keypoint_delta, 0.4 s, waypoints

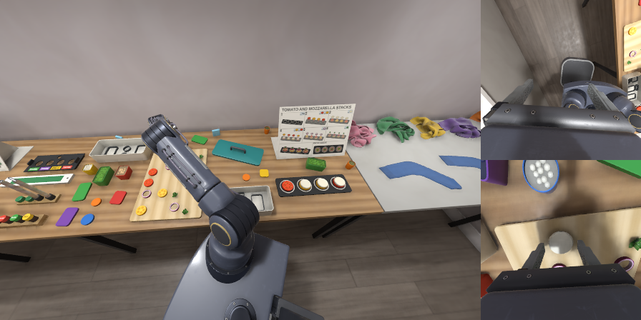R -392 718 612, 0 100 0, 100 0 2, 66. L -433 274 -207, 0 100 0, 34 0 94, 110. Base. Head -70 52. Camera 1523, 0 79 62, 100 0 0

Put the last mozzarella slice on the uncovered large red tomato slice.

R500515501 L500500500 B500500500 E501500
